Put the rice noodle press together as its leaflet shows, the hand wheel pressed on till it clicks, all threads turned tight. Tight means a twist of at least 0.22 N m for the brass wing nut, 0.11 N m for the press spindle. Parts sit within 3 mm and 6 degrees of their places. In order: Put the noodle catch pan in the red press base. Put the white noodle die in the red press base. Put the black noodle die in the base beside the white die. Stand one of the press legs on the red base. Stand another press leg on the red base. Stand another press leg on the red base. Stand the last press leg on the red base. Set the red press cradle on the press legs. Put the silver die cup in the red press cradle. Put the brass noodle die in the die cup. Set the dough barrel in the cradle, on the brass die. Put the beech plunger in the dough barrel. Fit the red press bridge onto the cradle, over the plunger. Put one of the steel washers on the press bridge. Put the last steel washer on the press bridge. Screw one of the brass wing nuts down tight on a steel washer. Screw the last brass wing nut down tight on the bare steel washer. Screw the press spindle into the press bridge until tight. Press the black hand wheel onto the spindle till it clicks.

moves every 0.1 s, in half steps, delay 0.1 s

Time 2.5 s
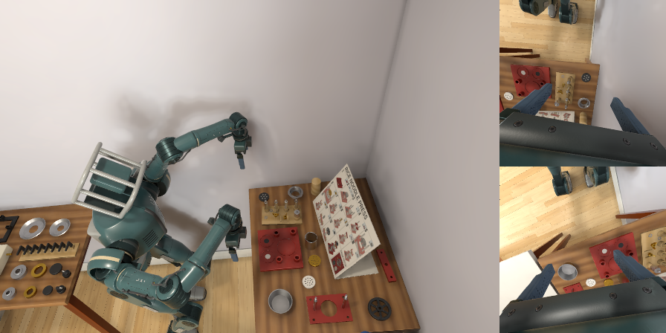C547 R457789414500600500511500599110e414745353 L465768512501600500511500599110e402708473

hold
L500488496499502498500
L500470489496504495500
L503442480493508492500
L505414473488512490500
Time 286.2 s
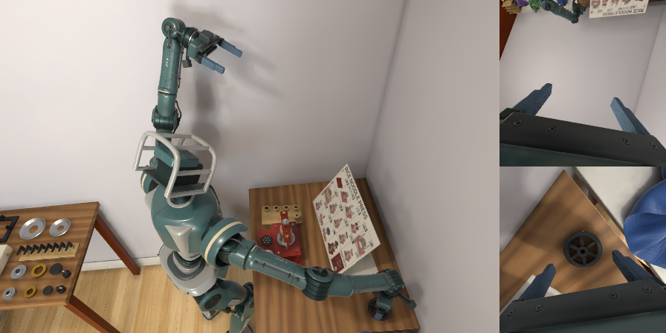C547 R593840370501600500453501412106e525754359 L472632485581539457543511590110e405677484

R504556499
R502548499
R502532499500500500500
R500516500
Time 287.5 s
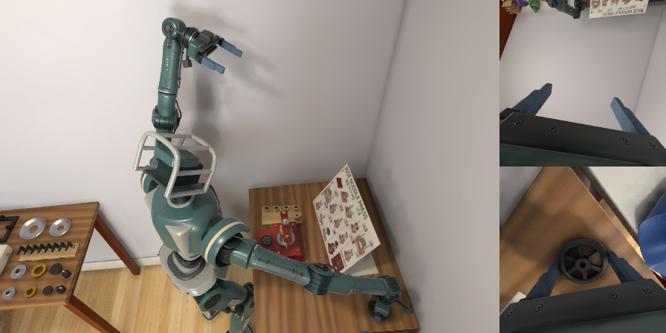C547 R594852370500600500453500412089e527762366 L472632485581539457542511590110e405677484

R500500500500500500490
R499490498500500500490
R499470498
R495442504
R485416512
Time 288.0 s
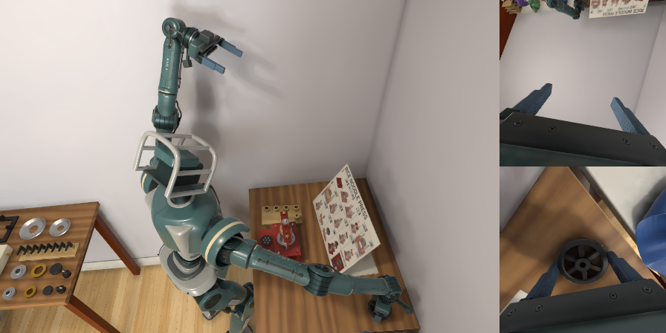C547 R594850370500600500453501412089e527760364 L473632485581539457542511590110e405677484

R477398517
R472394521
R469396525
R469396525
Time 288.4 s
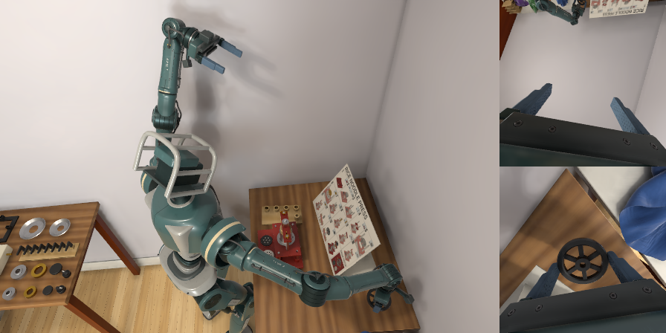C547 R590833373501600500453501412089e522750352 L472632485581539457543511590110e405677484

R467398527
R465400532
R459410545
R452424561499500503500
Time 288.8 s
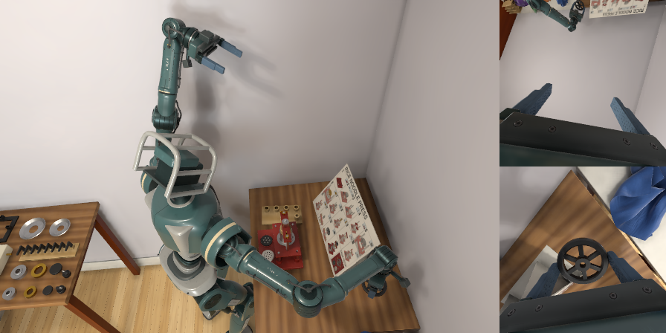C547 R583809379501600501453501412089e516748344 L472632485581539457543511590110e405677484

R448444577
R446462589
R443474594
R441478595
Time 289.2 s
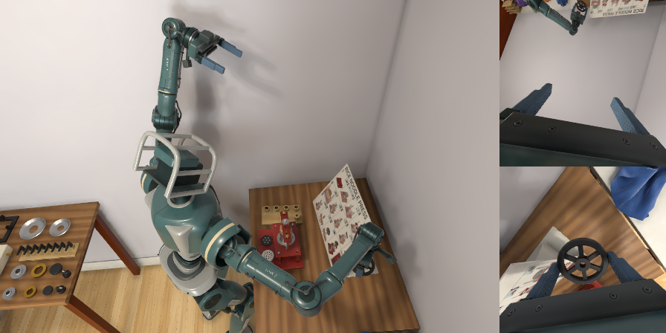C547 R572796395501600500453500412089e516746345 L472632485581539457543511590110e405677484

R438480591
R432482585e514478525
R422482576
R414480566
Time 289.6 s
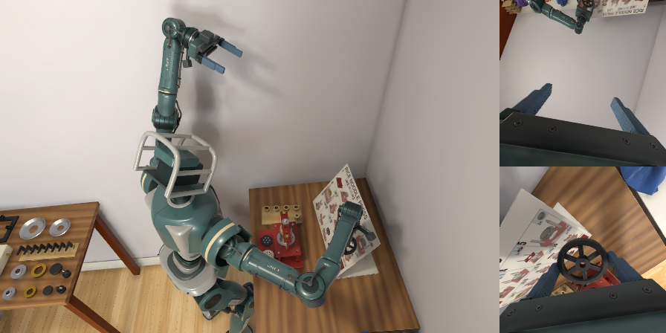C547 R559792414500600500453500412089e520743350 L472632485581539457542511590110e405677484

R406484557
R403486549
R400486546
R400484546e511474528
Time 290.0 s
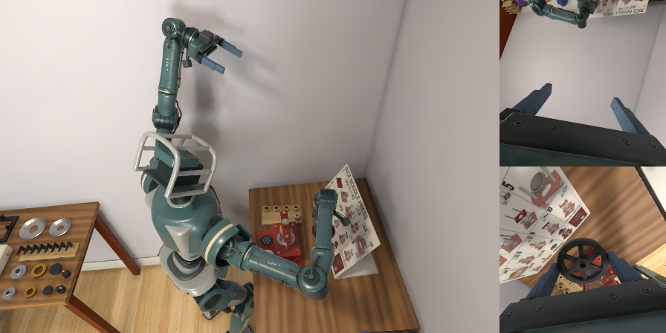C547 R540788427500600500453500412089e522740354 L472632485581539457543511590110e405678485

R400484546
R400486546500500500500
R405490542
R414494539
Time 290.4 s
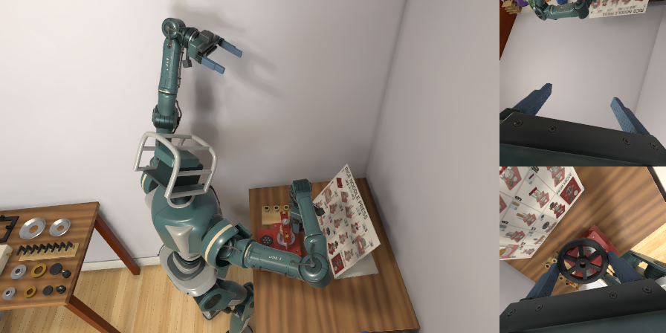C547 R519785436501600500452500412089e525734362 L472632485581539457543511590110e405678485

R437504530
R466514517
R489516506
R498508501
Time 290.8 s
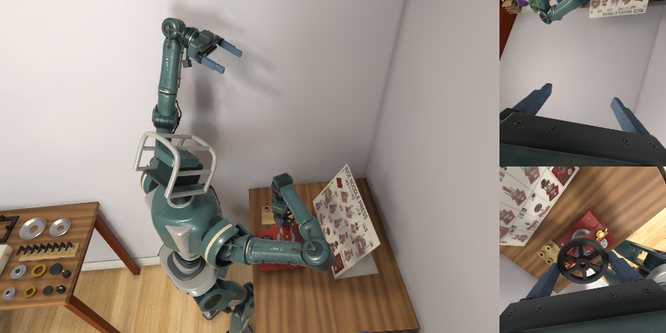C547 R505786443501600500452500412089e527730371 L472632486581539457543511590110e405678485

R500502500
hold
hold
hold
R504504500
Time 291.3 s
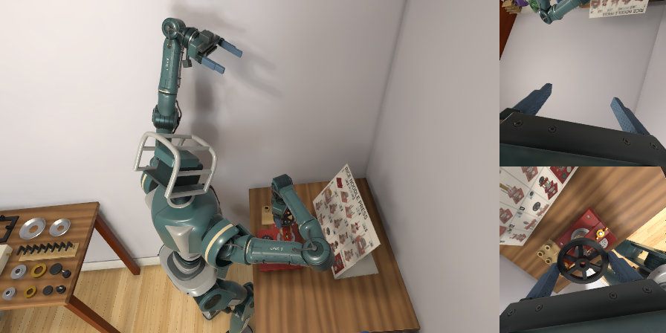C547 R505787443500600500452500412089e527731371 L472632485581539457543511590110e405678485

R510510503
R510514503
R504516500
R500516500e501500497
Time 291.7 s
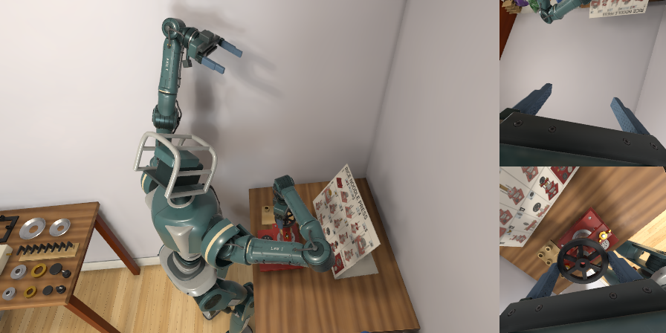C547 R506789443500600500452500412089e528731371 L472632485581539457543511590110e405678485

R500516500e500498500
R500514500
R500514500
R500510500
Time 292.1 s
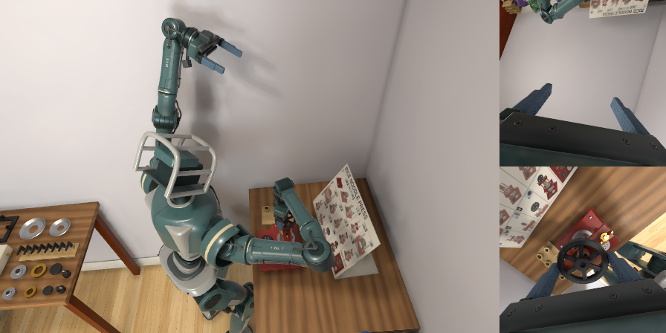C547 R506792443500600500453500412089e528732371 L472632485581539457543511590110e405678485

hold
hold
R500506500
R500510500
R500516500
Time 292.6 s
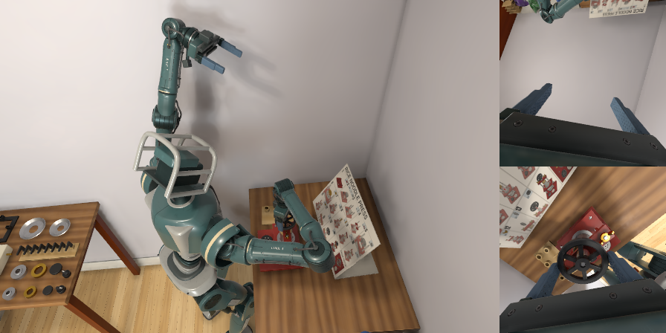C547 R506793443500600500452500412089e528732371 L472632485581539457543511590110e405678485

R500522500
R502526499
R502528499
hold
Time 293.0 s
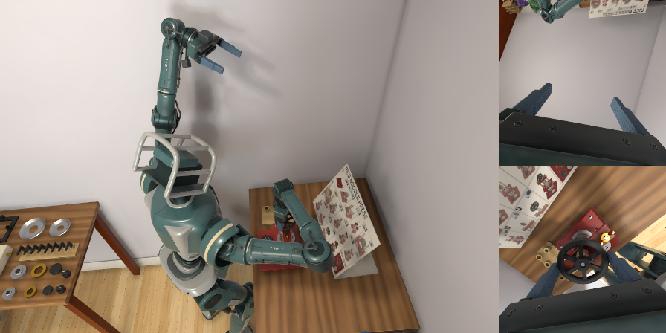C547 R506794443501600500452501412089e528733371 L472632485582539457543511590110e405677485

hold
R502518499
R502512499
R502504499
R502496499
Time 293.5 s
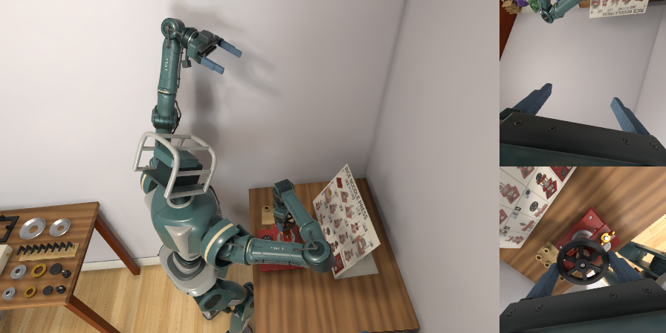C547 R506794443500600500452501412089e528733371 L472632485581539457543510590110e405678485

R500490500
R500486500
hold
hold
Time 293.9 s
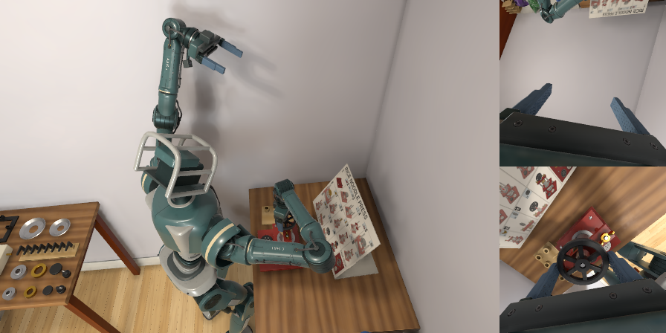C547 R506794443500600500452500412089e528733371 L473632485581539457543511590110e405678485

hold
hold
hold
R500490500
R498494501
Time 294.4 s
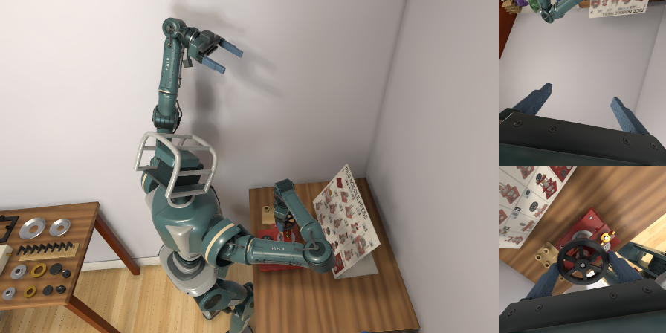C547 R506794443500600500452500412089e528733371 L473632486581539457543511590110e405678485

R498496501500500500511
hold
hold
hold
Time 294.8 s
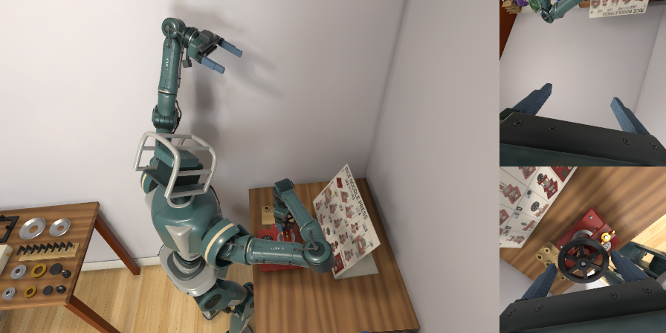C547 R506793443500600501452501412100e528733371 L472632485581539457543511590110e405678485

R499502498
R499488498
R496472500
R476460498
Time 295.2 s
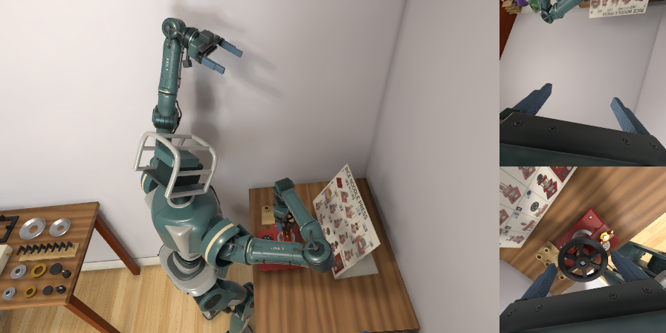C547 R506791443500600500453500412100e528732371 L472632485581539457543511590110e405678485

R450456497
R428458497e494460524
R420464498
R422470497
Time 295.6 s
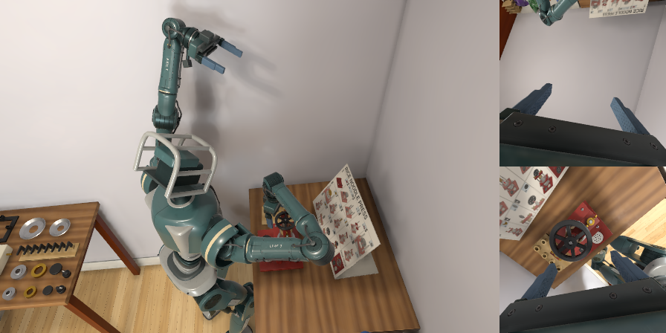C547 R495782443500600500453500412100e527727374 L472632486581539457543511590110e405678485

R433476497
R452484497
R471490498
R487496499
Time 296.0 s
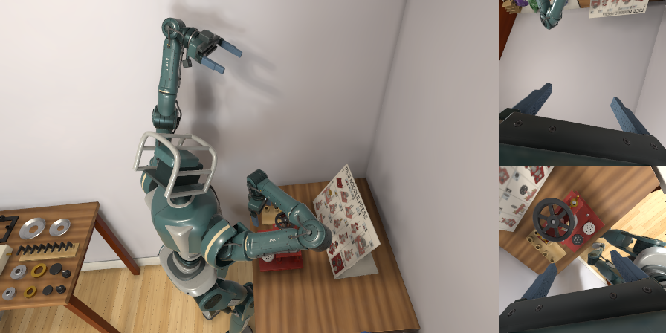C547 R482778442500600500452500412100e526719381 L472632486581539457543511590110e405678485

R496498501
hold
hold
hold
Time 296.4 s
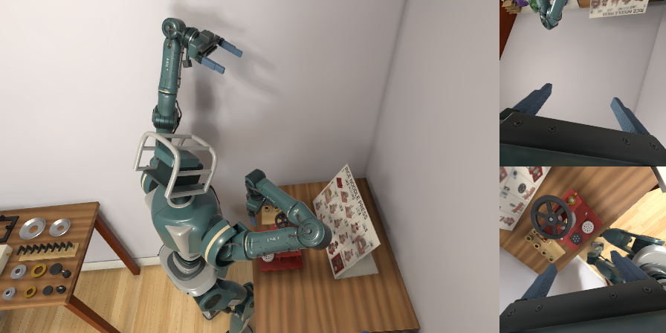C547 R481777442500600500453500412100e525718381 L472632485581539457543511590110e405678485

hold
hold
hold
hold
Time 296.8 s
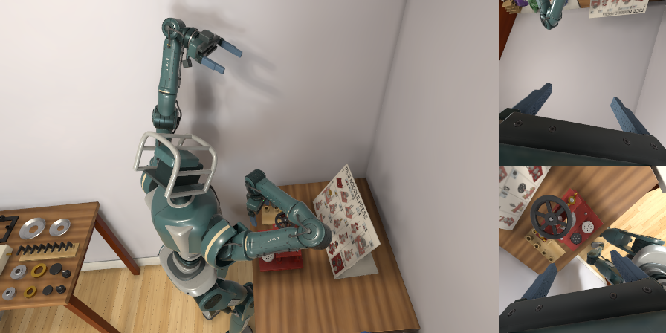C547 R481777442500600500453500412100e525718381 L472632485581539457543511590110e405678485

done
